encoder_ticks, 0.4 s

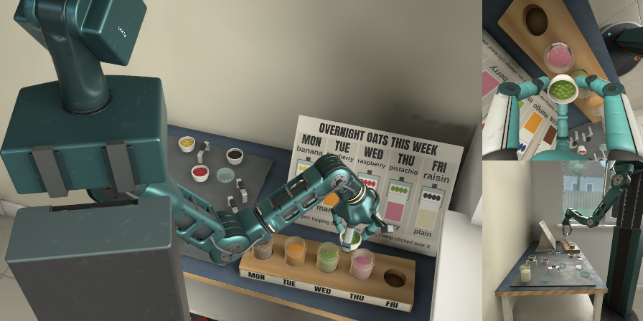R joints 72 26 90 -11 -78 -165, 219 -482 937, 0 0 -100, -3 100 0, 47, tips 0 -32 152, 28 16 152, -28 16 152. Torso joints 740. Base. Camera -588 -162 2012, 71 -5 -70, -9 -100 -2
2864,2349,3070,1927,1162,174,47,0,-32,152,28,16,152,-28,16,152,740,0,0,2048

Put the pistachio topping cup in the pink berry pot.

2916,2376,3005,1945,1209,148,33,0,-25,149,18,11,149,-19,11,149,740,0,0,2048
